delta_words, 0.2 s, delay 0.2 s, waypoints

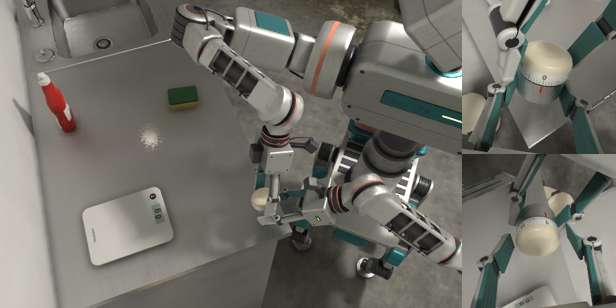R 78 925 456, -8 94 -34, 23 -31 -92, 80. L 91 967 444, -78 60 16, 31 16 94, 60. Camera 1049, -1 85 53, 100 1 0

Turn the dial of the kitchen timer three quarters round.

R left 1 up 1 tipaway 2 ccw 6 tipright 9 L right 1 up 1 near 1 tipaway 0 close 10
